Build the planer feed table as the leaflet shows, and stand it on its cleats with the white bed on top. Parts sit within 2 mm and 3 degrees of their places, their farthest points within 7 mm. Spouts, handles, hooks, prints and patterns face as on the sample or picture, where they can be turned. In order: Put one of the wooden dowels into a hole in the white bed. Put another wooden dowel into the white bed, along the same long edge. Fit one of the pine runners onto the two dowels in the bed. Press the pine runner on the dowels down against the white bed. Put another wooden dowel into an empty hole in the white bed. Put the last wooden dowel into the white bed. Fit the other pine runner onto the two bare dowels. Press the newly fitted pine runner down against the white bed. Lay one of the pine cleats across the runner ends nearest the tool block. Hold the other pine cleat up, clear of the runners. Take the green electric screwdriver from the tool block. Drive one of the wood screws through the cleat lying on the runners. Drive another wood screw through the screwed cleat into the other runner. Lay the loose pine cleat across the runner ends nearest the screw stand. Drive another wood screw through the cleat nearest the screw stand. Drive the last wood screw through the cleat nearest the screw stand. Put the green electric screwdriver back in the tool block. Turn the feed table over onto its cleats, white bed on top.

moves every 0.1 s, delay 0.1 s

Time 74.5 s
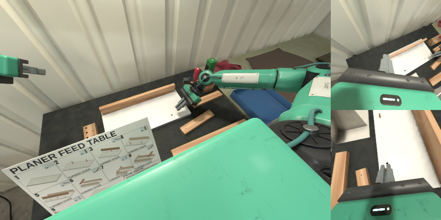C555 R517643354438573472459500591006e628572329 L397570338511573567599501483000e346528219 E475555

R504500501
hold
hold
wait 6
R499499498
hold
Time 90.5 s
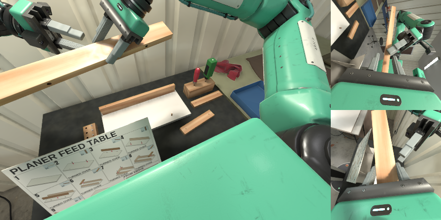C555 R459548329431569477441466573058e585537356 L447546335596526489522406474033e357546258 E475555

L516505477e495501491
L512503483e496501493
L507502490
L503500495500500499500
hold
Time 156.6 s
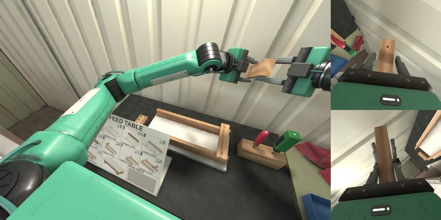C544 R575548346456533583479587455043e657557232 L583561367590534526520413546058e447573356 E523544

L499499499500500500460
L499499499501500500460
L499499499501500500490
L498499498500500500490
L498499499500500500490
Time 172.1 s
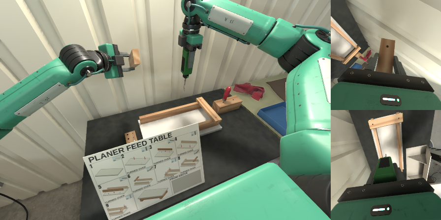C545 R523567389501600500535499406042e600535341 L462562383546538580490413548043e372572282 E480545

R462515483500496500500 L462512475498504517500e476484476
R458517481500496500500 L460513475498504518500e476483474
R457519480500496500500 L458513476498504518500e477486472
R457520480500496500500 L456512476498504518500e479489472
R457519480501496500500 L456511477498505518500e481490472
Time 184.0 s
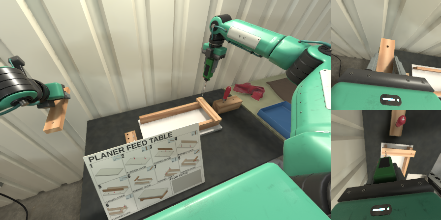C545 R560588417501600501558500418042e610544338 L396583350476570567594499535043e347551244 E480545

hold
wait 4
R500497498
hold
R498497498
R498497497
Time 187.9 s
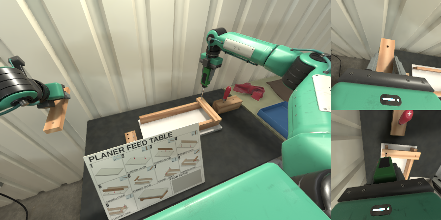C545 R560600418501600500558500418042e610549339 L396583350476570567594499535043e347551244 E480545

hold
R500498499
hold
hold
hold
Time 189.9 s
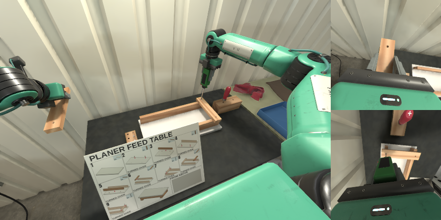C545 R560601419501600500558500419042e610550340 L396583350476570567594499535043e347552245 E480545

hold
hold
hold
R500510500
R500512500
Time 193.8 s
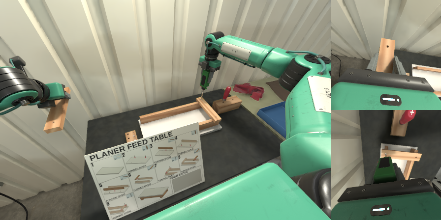C544 R559604420502600500559499420042e609551341 L396583351476570567594499535043e347552246 E480545

hold
R501511501
R501504500
R500492499
R496480497
R487477491
R477483484
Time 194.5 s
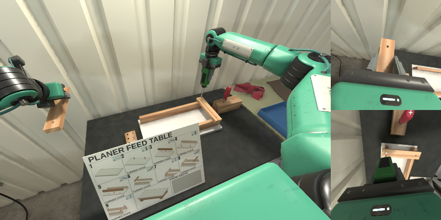C545 R558599418501600500558500418042e609549339 L396583350476571566594500535043e347551244 E480545

R466493478
R459500475
R456503474
R454502473e485498508
R454501472e481497510
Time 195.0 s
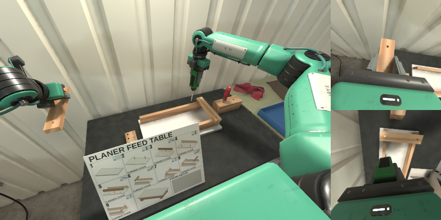C545 R538598406501600501558500418042e607548341 L396583350476571567594499535043e347551244 E480545

R455501472e480498510
R455502472e477499511
R455502473500501501500e476500511
R455502473e474500511
R455502473e471498511
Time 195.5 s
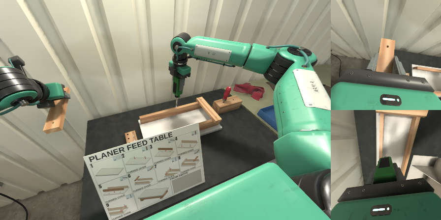C545 R514600391500600501557500418042e597547345 L396583350476570567594499535043e347551244 E480545

R455502473
R455501472
R455502472
R455502473
R456501473
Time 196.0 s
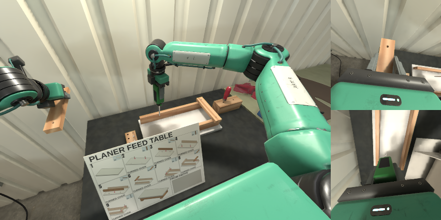C545 R489602377500600501557500418042e581546351 L396583350476570567594499535043e347551244 E480545

R456501473500501500500
R456502473
R456502473500500501500
R456502473
R457501474e457498498
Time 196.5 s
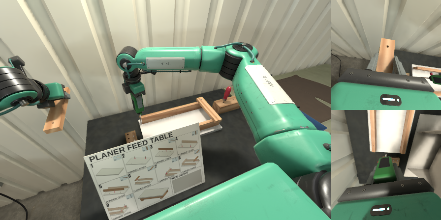C545 R465604362500600500557500418042e560547354 L396583350476570567594499535043e347551244 E480545

R463501477
R471500481
R482500487
R492499493
R498498497
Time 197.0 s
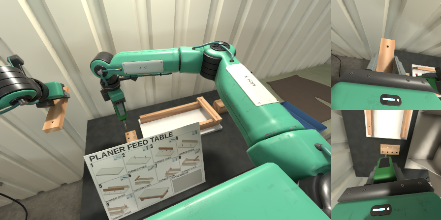C545 R449605353500600500557500418042e543546352 L396582350476570567594499535043e348551244 E480545

hold
hold
hold
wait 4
R502499500
R503499500
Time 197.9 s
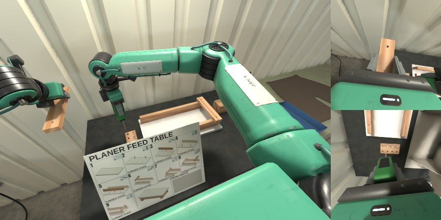C545 R448605352500600500557500418042e542546352 L396582350476570567594499535043e348551244 E480545

hold
hold
hold
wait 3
R506501499
R511504500
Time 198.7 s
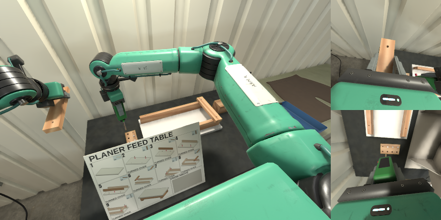C545 R448605353500600500557500418042e542546352 L396582350476570567594499535043e348551244 E480545

R516507500
R518508500500501499500
R514510500
R509510499
R505511499
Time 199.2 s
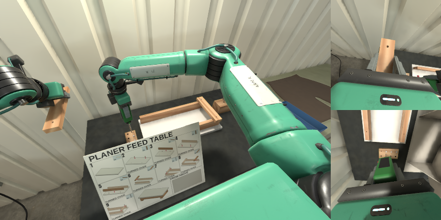C545 R455610353501600500556500417042e548548353 L396582350476570567594499535043e347551244 E480545

R502511499
R501509499
R501505500
R502501500
R502499499
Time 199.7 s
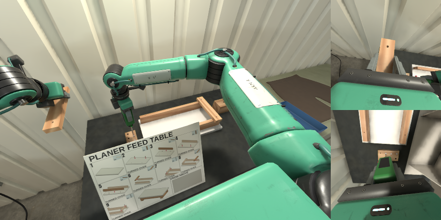C545 R456616353501600500556500417042e548551353 L396582350476570567594499535043e348551244 E480545

hold
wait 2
R501499499
R501500499
R502501499
R502501499
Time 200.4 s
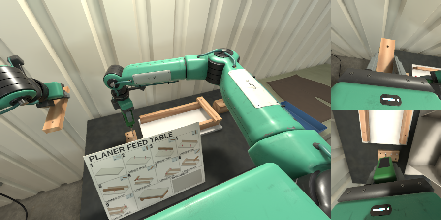C545 R456616353501600500556500417042e548551353 L396582350476570567594499535043e348551244 E480545

R502501499
R501502499
hold
hold
R502501500
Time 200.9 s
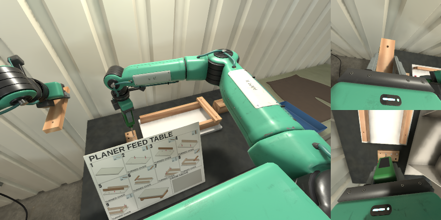C545 R456617353501600500556500417042e548552354 L396582350476570567594499535043e347551245 E480545

hold
hold
R502500498
hold
hold
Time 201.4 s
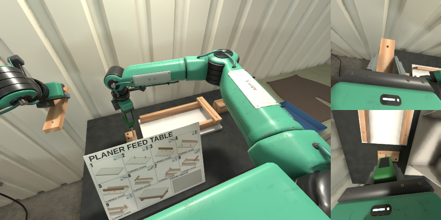C545 R456617353501600500556500417042e548552354 L396582350476570567594499535043e347551244 E480545

hold
R501496500
R501491499
R500483499
R501477499
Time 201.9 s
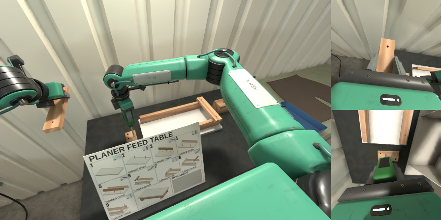C545 R456615353501600500556500417042e549551353 L396582350476571567594499535043e348551244 E480545

R502472499
R504470500501500500500
R515474502503500498500
R528480505506500496500
R542485508509500494500
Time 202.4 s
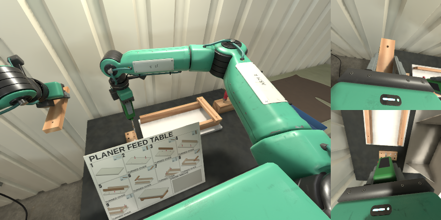C545 R460602354503600504556501417042e551544353 L396582350476570567594499535043e348551244 E480545

R552487510511500493500
R555486511511500494500
R555484510511501496500e542485494
R553484510511501497500e544485491
R553484510510501498500e546490489
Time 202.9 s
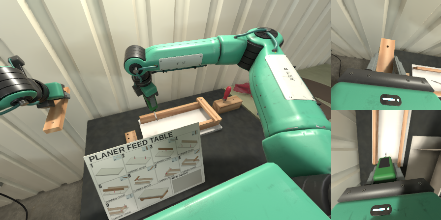C545 R487596360512596524556513418042e571537351 L396583350476570567594499535043e347552244 E480545

R553486510507500499500e548498487
R553486510505500500500e551500484
R554489510502500501500e553503480
R553490509500500502500e552507477
R552491509498500502500e550510475
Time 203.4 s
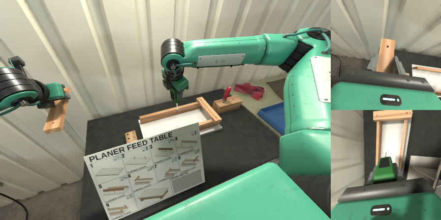C545 R515590366512594533556521420042e599534343 L396583350476570567594499535043e347551244 E480545

R552492509497500502500e547511473
R552494508495499502500e543513472
R552497508493499503500e539514471
R552499508491499503500e535514471
R551499508490499503500e528513474
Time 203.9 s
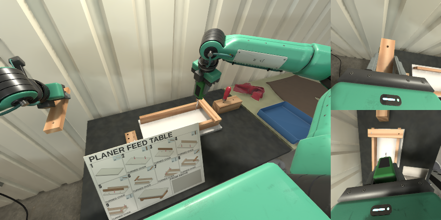C545 R544588372507597524556516419042e625541327 L396583350476570567594499535043e347552244 E480545

R551500508489499502500e523512477
R550500508489498502500
R544499506491498502500
R536499505493499502500
R524499503495500501500
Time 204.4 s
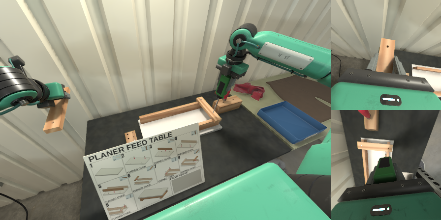C545 R570588377501600505558503418042e638548314 L396583350476570567594499535043e347551244 E480545

R512498501497500500500
R503497499
hold
hold
hold
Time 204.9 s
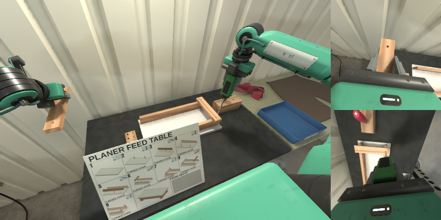C545 R575588378501600500558500418042e639549312 L396583350476570567594499535043e347551245 E480545

hold
R500498499
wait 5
R498497497
R497497497
hold
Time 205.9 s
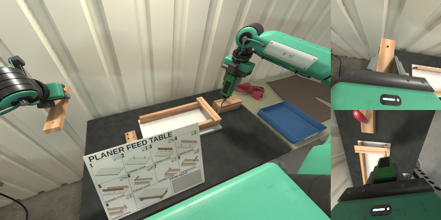C545 R575588378501600501558500418042e639549312 L396583350476570567594499535043e347551245 E480545

hold
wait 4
R500502499
R500506500
R500509500
R500510500
